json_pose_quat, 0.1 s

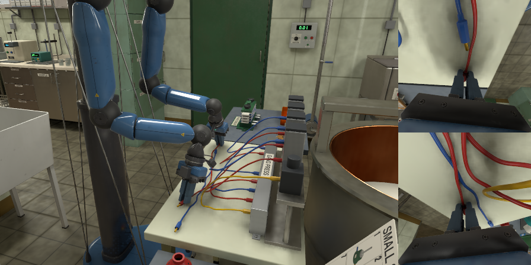R 335 -195 16, -14 -35 -93, 93 -36 0, 11. L 329 305 16, 7 37 -93, -99 17 0, 11. Base. Camera 639 -951 584, -29 88 -37, 95 32 0
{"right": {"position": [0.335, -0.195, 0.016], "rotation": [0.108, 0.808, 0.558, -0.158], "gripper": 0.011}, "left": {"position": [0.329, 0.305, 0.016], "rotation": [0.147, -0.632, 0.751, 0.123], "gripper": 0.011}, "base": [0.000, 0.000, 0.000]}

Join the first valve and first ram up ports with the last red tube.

{"right": {"position": [0.336, -0.192, 0.028], "rotation": [0.110, 0.794, 0.578, -0.155], "gripper": 0.000}, "left": {"position": [0.330, 0.305, 0.022], "rotation": [0.149, -0.622, 0.759, 0.121], "gripper": 0.000}}
